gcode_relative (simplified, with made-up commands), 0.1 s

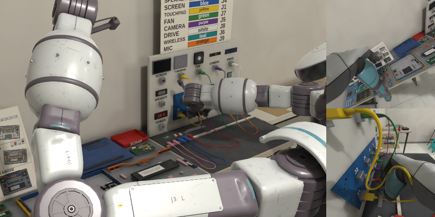R 1013 -375 66, 57 -8 -82, -13 -99 1, 0, tips 24 44 133, 27 69 135, 9 55 80. L 608 460 483, 0 0 -100, -100 0 0, 119, tips 21 14 152, 30 -130 154, 6 -130 154. Base. Camera -397 959 887, 72 -58 -38, -63 -78 1

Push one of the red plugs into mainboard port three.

T1 G91 G1 X2.1 Y0.3 Z0.4
